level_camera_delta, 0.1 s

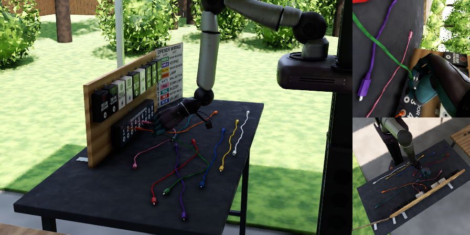R -79 582 1593, -67 64 36, -47 0 -88, 2, tips 17 35 106, 18 58 108, 7 45 63, -10 43 55, -22 42 51. Base. Camera 645, 0 31 95, 100 0 0

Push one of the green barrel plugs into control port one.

R463506480499481500498t502518490i504483489m500499500r500500500l500500500 B500500500
